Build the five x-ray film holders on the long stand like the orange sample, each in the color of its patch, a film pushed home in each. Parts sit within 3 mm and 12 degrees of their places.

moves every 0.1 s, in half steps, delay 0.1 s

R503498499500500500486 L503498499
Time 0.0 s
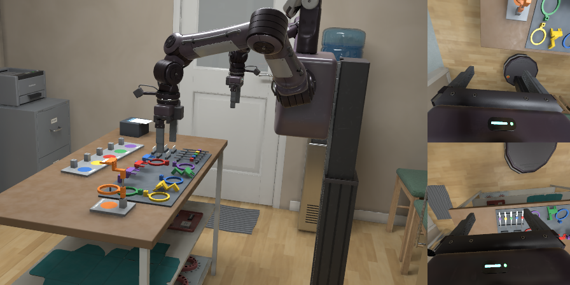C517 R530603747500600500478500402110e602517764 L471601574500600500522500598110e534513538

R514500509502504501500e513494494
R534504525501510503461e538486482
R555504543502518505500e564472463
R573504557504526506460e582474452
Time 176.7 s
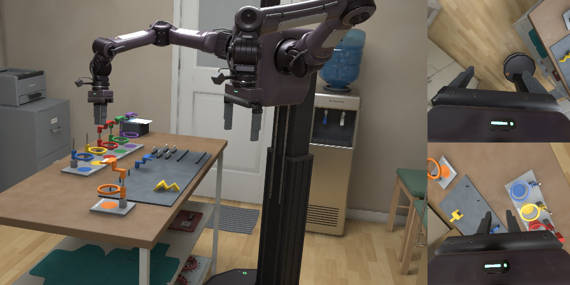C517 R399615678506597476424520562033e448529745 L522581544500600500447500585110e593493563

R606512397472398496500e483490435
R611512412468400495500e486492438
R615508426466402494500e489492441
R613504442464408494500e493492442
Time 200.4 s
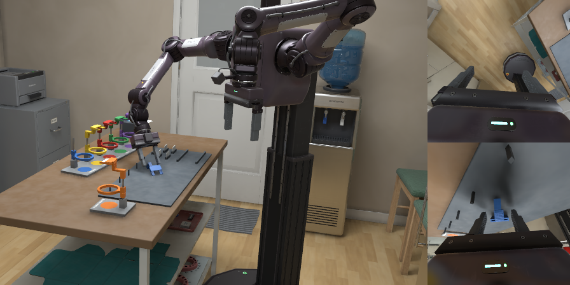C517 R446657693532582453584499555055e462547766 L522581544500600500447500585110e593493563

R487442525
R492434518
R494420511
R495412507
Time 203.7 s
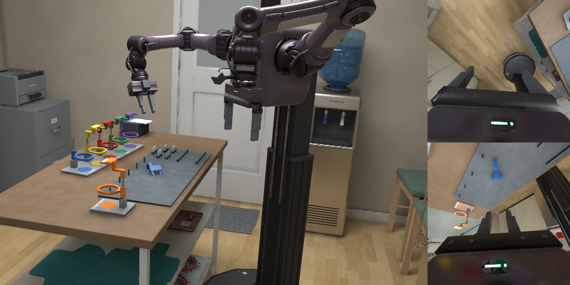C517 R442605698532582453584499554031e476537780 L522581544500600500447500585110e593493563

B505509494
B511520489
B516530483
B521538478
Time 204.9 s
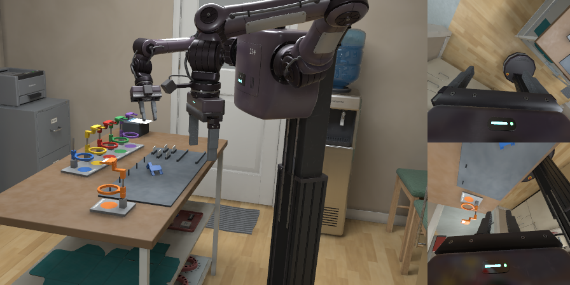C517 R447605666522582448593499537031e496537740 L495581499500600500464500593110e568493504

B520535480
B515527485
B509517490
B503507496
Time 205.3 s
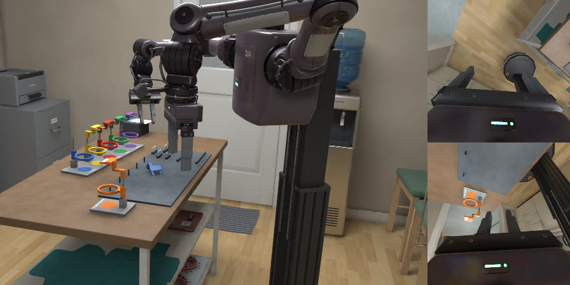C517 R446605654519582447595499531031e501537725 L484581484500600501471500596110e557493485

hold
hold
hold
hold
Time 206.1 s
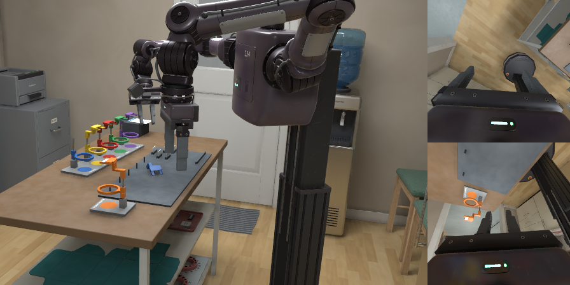C517 R446605654518582446595499531031e501537724 L483581483500600500471500596110e556493483

hold
hold
R501500498
R497502497501498504500
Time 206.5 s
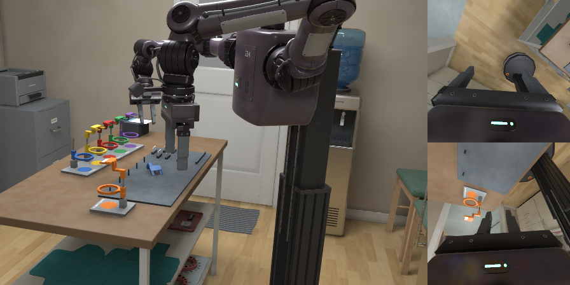C517 R447605654518582446595499530031e501537724 L483581484500600500471500596110e556493483

R494506498501496509500
R491510497502494513500
R485514495502490518500
R479518493504488520500
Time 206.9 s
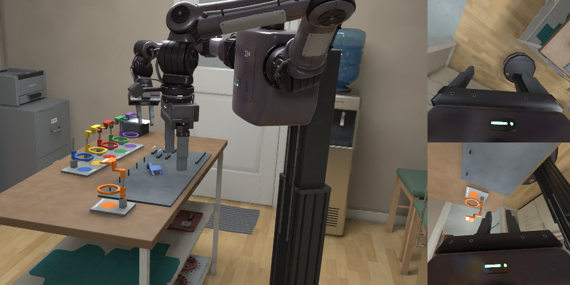C517 R445606653515584447594505533031e501537724 L483581484500600500471500596110e556493483

R474520489502486524500
R470522488503486529500
R467522486505484534500
R461520484506484538500
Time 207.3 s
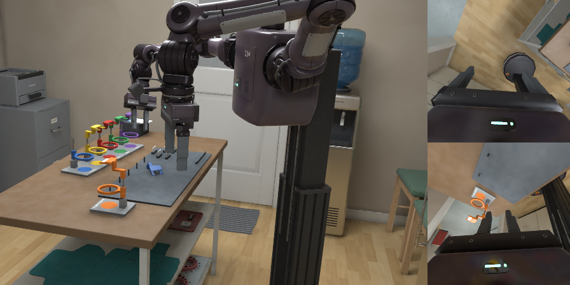C517 R439611651504587450588520543031e499537723 L483581484500600500471500596110e556493483

R458518481505484540500
R457516479506482542500
R454514475508482543500
R452510475508484545500
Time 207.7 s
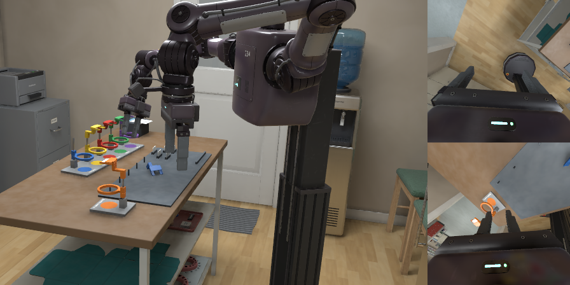C517 R429616647484587453571542556031e498537723 L483581484500600500471500596110e556493483

R454506475509488548500
R454500475511490548500e493508495
R457492479511492546500e491508495
R459488484512496544500e493508495
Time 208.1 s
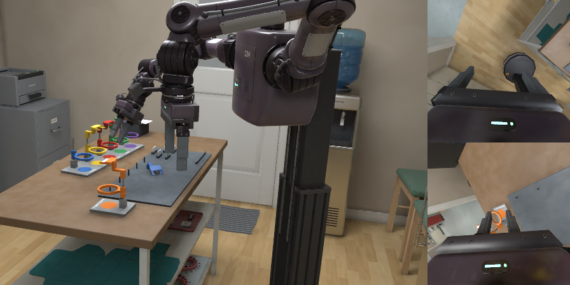C517 R418617641459580457547559566031e497539722 L483581484500600500471500596110e556493483

R463484489515500543500e493508495
R467482497515504541500e495508496
R473480503516508539500e497508497
R480480514519514536500e499510497
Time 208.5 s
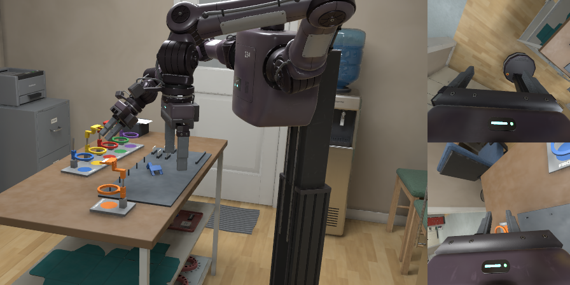C517 R409614639435567464526563573031e496540722 L483581484500600500471500596110e556493483

R489478526519518530500e510536501 Le494498498
R496482537519520524500e516538501
R502482556526530524500e520538505
R511484578532538524500e520538503
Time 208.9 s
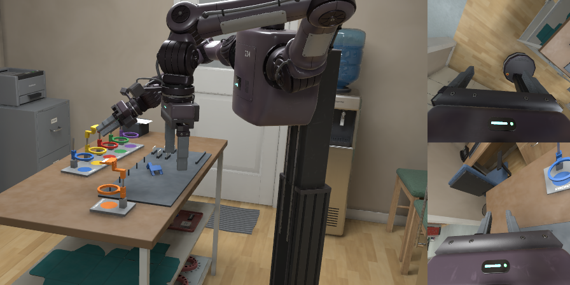C517 R406611641421557477520559578031e496543722 L483581484500600500471500596110e556493483

R524488595534546518500e522532503
R538496602533546507500e524528504
R547506589527540497500e518524502
R549508572520534492500e515520499
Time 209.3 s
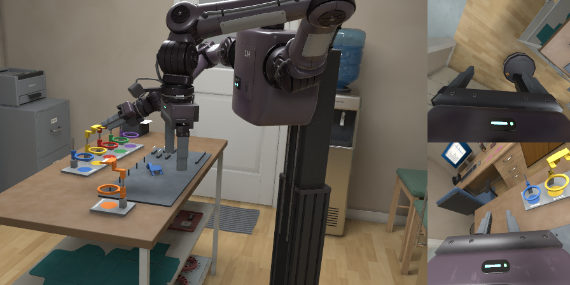C517 R409609656414550509535546582031e500547723 L483581484500600500471500596110e556493483

R551510567517532489500e513518498
R558514565514530484500e518516504
R562514560512528483500e516510501
R565516557511526481500e512508502
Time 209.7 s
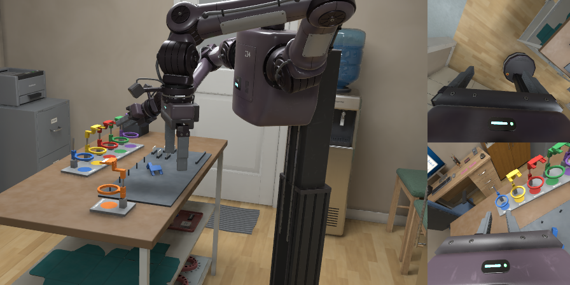C517 R421612671424554536558531576031e503550723 L483581484500600500471500596110e556493483

R563516550509524480500
R563516543507520479500
R559514538505518479500
R555512530505516480500
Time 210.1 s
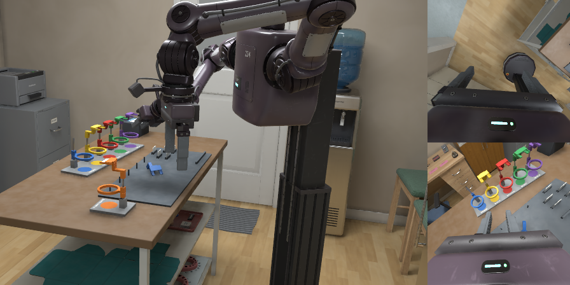C517 R435615682441562552574515566031e505550724 L483581484500600500471500596110e556493483

R549510523503514484500
R542508519503512486500e514506503
R535506516501510490500
R528504512501508492500
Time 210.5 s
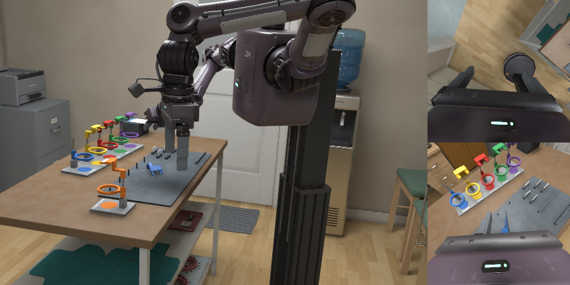C517 R445618687455567559582504558031e507550724 L483581484500600500471500596110e556493483

R517502506500504494500
hold
R504500501
hold
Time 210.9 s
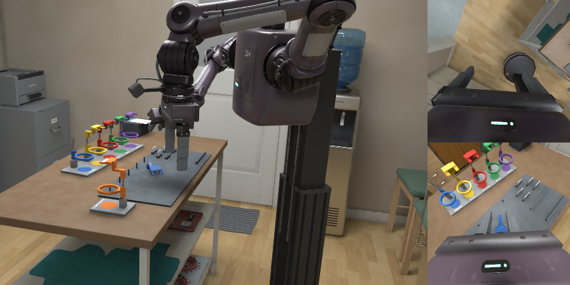C517 R449619689461569561584500555031e508551724 L483581484500600500471500596110e556493483

hold
hold
R501528503
R501562503
R501588503
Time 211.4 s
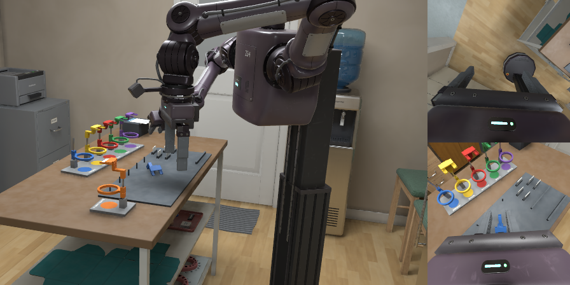C517 R449624689461569561584499554031e509552724 L483581483500600500471500596110e556493483

R501602503
R501598504
R498584506
R495564507
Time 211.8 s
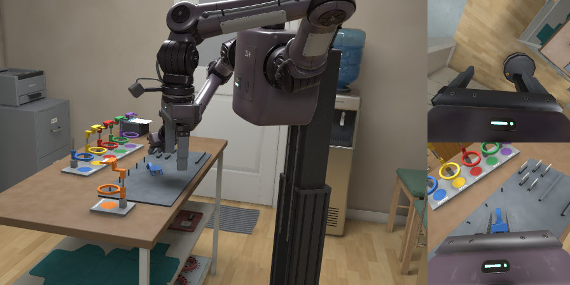C517 R448645690461569561584499554031e512563722 L483581484500600500471500596110e556493483

R497544508
R501522504
hold
hold
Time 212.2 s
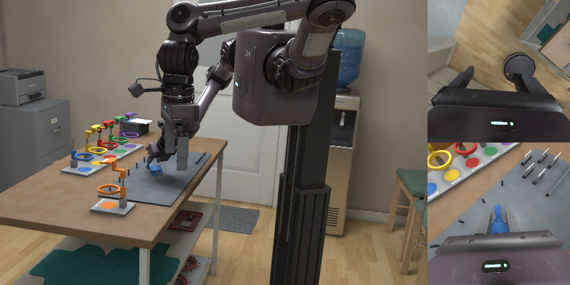C517 R447653691461569561584500555031e512568719 L483581484500600500471500596110e556493483

hold
hold
R492512512
R484526522501500503500
R485528524
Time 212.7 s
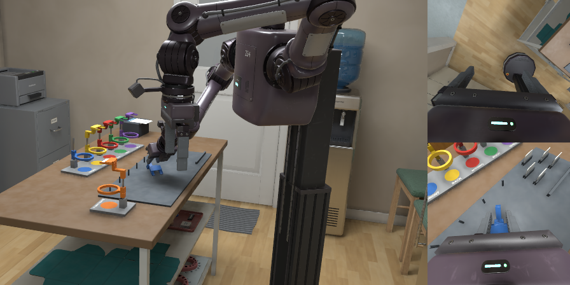C517 R446654692461569561584500555031e513569719 L483581483500600500471500596110e556493483

R485520520
R490518518
R493514514
R497508508
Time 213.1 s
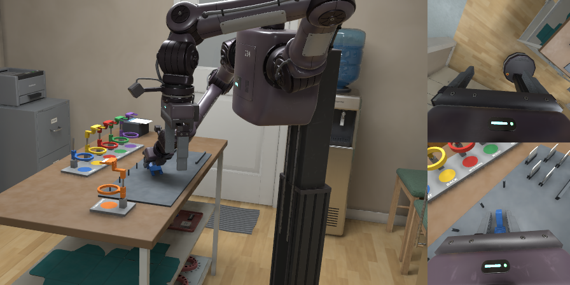C517 R443660697460568561584500554031e515572718 L483581484500600500471500596110e556493483

hold
hold
R500498500500498500469
hold
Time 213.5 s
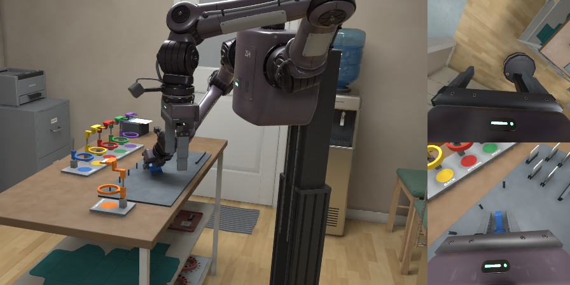C517 R442661698460568561584500555031e515573717 L483581484500600500471500596110e556493483

hold
hold
hold
hold
